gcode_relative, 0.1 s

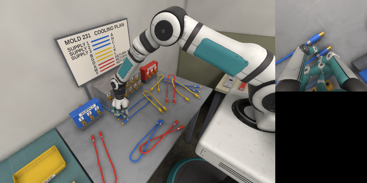R 645 162 22, 0 13 -99, 100 6 1, 29, tips 0 -22 147, -13 4 120, 13 18 147, -13 18 147, 20 7 92. Base. Camera 140 459 678, 57 -53 -63, -73 -68 -9

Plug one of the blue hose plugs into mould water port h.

G91 G1 X0.0 Y-0.1 Z-0.5 A0.0 B0.0 C0.0 S28.7
